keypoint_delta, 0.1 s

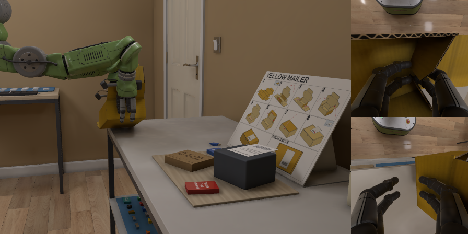R -184 239 1334, -10 93 36, -26 -37 89, 42, tips 18 -30 147, 18 28 146, -18 30 147, -18 -30 146. L -247 318 1544, 1 100 1, -28 -1 96, 0, tips 19 12 148, 18 -3 140, -18 -2 138, -18 15 143. Base. Camera 1123, 0 18 98, 100 0 0

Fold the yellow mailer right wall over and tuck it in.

R495515513505504485501500505t500500500i500511501m500501500r500500500 L501508496496500498496500498t501485493i500511495m500510495r500476489 B500500500
